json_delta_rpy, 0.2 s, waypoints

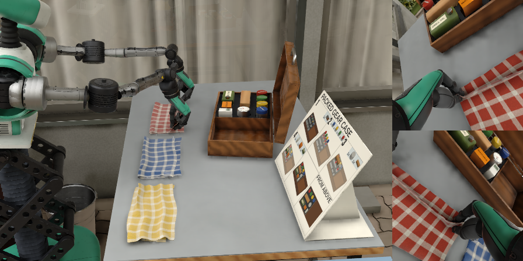R 595 18 844, -37 5 -93, 92 -12 -38, 0, tips 14 39 125, 24 51 126, 7 53 126, -10 43 56, -22 42 51. L 655 247 846, -37 5 -93, -92 13 38, 0, tips 12 -41 125, 24 -48 125, 6 -51 126, -10 -43 56, -22 -42 51. Base. Camera 368 -1677 1702, 16 87 -46, 98 -20 -3

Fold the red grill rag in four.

{"right": {"position": {"x": 0.3, "y": 0.1, "z": 3.5}, "thumb": {"thumb_x": 2.5, "thumb_y": 14.7, "thumb_z": -5.3}, "index": {"index_x": -1.7, "index_y": -6.0, "index_z": -2.7}, "middle": {"middle_x": -1.1, "middle_y": -6.0, "middle_z": -3.7}, "ring": {"ring_x": -0.1, "ring_y": -0.4, "ring_z": 0.9}, "little": {"little_x": 0.7, "little_y": -0.8, "little_z": 0.7}}, "left": {"position": {"x": 0.3, "y": 0.1, "z": 3.0}, "thumb": {"thumb_x": 3.7, "thumb_y": -13.8, "thumb_z": -5.2}, "index": {"index_x": -1.8, "index_y": 3.3, "index_z": -2.1}, "middle": {"middle_x": -0.3, "middle_y": 4.5, "middle_z": -3.7}, "ring": {"ring_x": -0.1, "ring_y": -0.1, "ring_z": 1.0}, "little": {"little_x": 0.4, "little_y": 0.0, "little_z": -0.1}}}
